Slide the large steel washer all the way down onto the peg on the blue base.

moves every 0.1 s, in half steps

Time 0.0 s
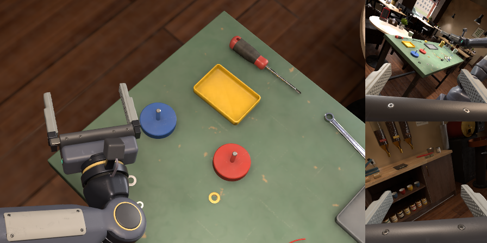C565 R471694354472507596595516526110e422651280 L331699405599507485490456411110e265666342

R500500498 L500498498
R503514493496506501500
R505534485488514503500
R507548478482520502500
R507554476480524503500
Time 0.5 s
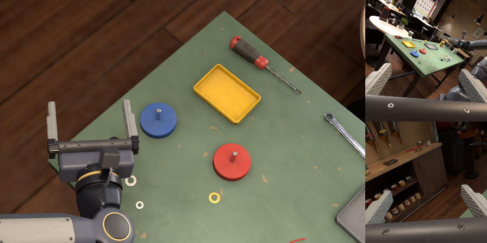C565 R473702350483516597597519514110e419651279 L331699405599507485490456411110e265666341

R506556474478528503500 L500500498
R506554474477528506491
R506554474477528506500
R507554476476528504486
R507556476476528504500
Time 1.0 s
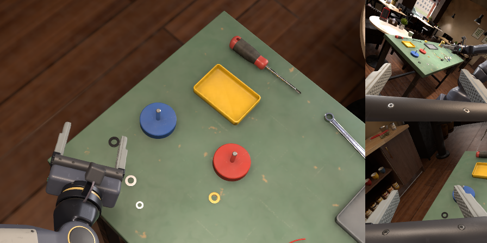C565 R474718344508536593596523483087e409650278 L331699405599507485490456411110e265666342

R505556476476528504487
R505556478477526506500
R508558480477528506486
R510558481479528505500
R510558481476528504486
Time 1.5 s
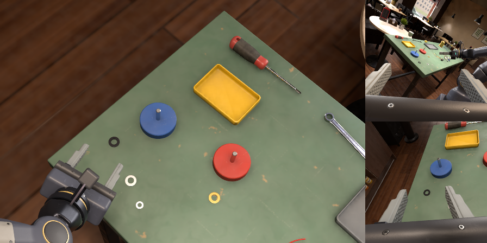C565 R476733339528555578587520454054e402649282 L331699405599507485490456411110e265666342

R508558484476526504500
R509560488476528504497
R512558489479528505500
R514558490479528505500
R516556496478526503500
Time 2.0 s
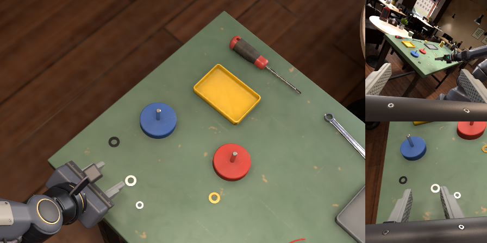C565 R480750336543571555571511430044e406648286 L331699405599507485490456411110e265666342

R515550501478526503500
R510542500480524503500e543500515
R506530499484518504500e529492545
R506524499486514503500e516490568
R506516501490512502500e510494559
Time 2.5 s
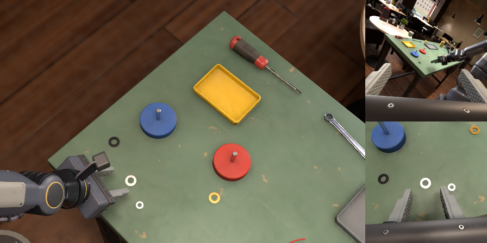C565 R482759337549580535558500418044e415647294 L331700405599507485490456411110e265666341

R504508499e507498529
Re502498508
hold
hold
R518510514
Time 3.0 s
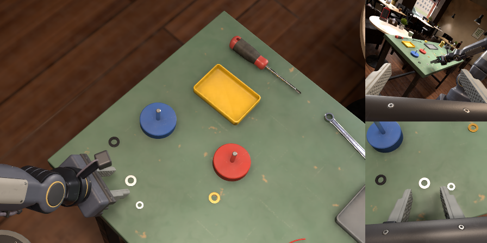C565 R483760337549580533556500417044e416647298 L331699405599507485490456411110e265666342

R533522527
R533530525
R523530519502500500500
R512526509
R504520501
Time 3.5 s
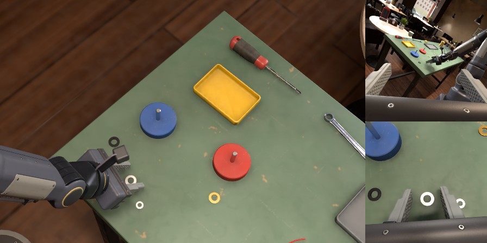C565 R489768343549580534556500417044e431649307 L331699405599507485490456411110e265666341

R500514498
R500508498
R499504496
hold
hold
hold
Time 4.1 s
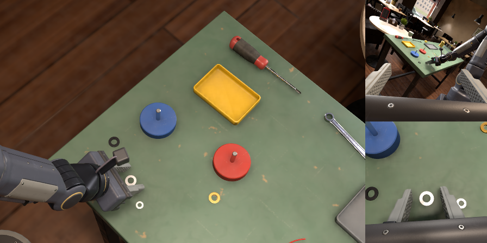C565 R489769343550580534556500417044e434650307 L331699405599507485490456411110e265666341

R498500499500500500460
R498500499500500500460
R500500498500500500460
R500500500500500500460
hold
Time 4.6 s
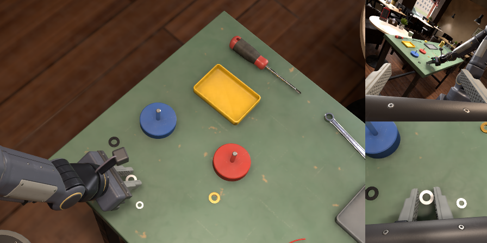C565 R489769343550580534556500417023e434650307 L331699405599507485490456411110e265666342

R500500498
R500488500
R501468504
R506450515
R511444528
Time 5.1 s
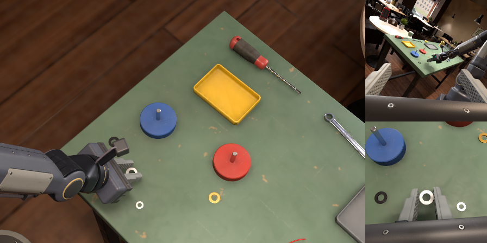C565 R490762346550580534556500417022e427648306 L331699405599507485490456411110e265666342

R517444539
R523452552e498500476
R528460565500498500500e518506490
R533468577
R531478579
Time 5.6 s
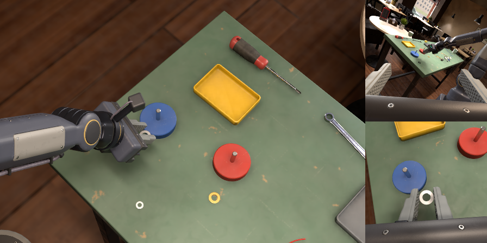C565 R497751363549580534557499418022e427649303 L331699405599507485490456411110e265666341

R529490569
R524498558502498500500
R518502549
R513504538
R508502517
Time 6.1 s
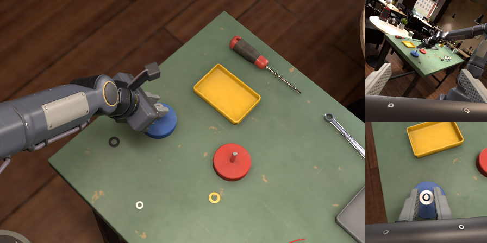C565 R502752377549580534557500418022e438652309 L331699405599507485490456411110e265666341

R501500504
hold
hold
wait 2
R499496496
hold
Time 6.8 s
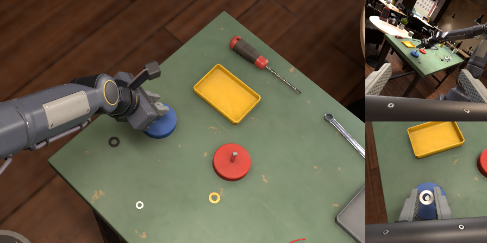C565 R502751377549580535557500418022e439652309 L331699405599507485490456411110e265666341

R499498496
hold
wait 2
R500504498
R501512498
R500514498
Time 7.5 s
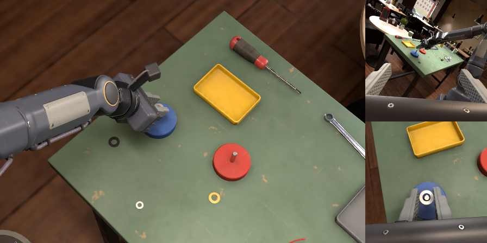C565 R502753377549580535558500418022e440653310 L331699405599507485490456411110e265666341

R500514498
R500520498
R500526498
R500528498
R500528498
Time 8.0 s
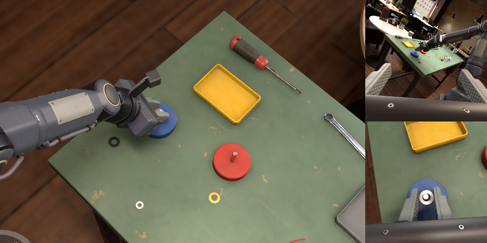C565 R502759377549580534558500418022e443655312 L331699405599507485490456411110e265666341

R500524498
R500520498
R498514499
R498508499
hold
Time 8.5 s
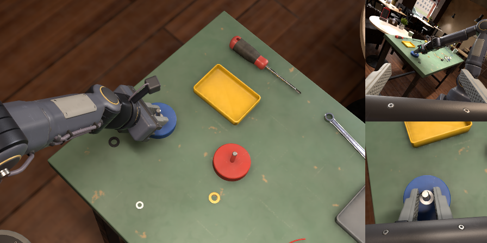C565 R502764377549580535558500418022e446657315 L331699405599507485490456411110e265666341

hold
R500498498500500500519
hold
hold
hold
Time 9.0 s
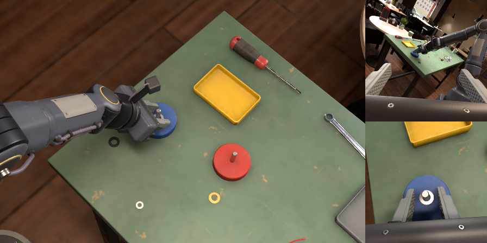C565 R502764377549580535558500418041e446657315 L331699405599507485490456411110e265666341

hold
hold
R499496496
R494474493
R487448489500500500523
R477424483
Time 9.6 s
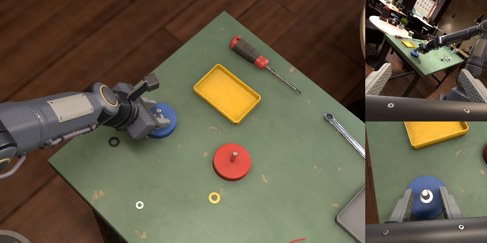C565 R501759376549580535557500418041e442654312 L331699405599507485490456411110e265666341

R470418476500500500540
R463418476500500500540
R461428474500500500540
R465442475499500502539
R473456480
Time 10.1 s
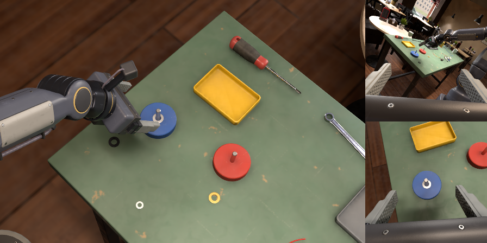C565 R492739370549580534557500418100e423648298 L331699405599507485489456411110e265666341

R485474489
hold
hold
hold
hold
hold
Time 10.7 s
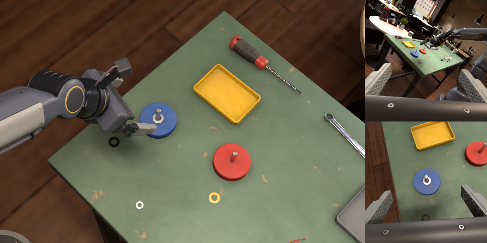C565 R490736368549580534557500418110e420648296 L331699405599507485490456411110e265666341

hold
hold
hold
R499498496
hold
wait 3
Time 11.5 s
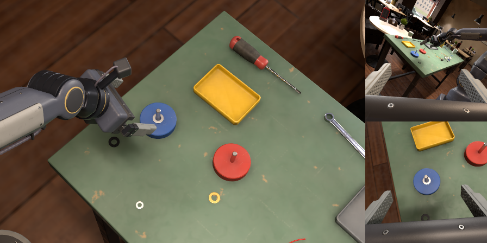C565 R490736368549580534557500418110e420648296 L331699405599507485490456411110e265666341

hold
hold
hold
hold
hold
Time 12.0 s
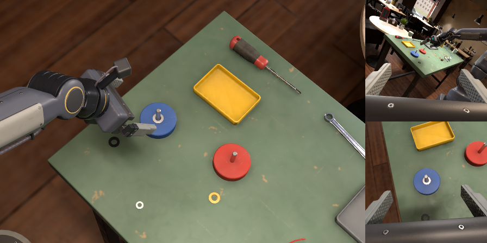C565 R490736368549580534557500418110e420648296 L331699405599507485490456411110e265666341

done
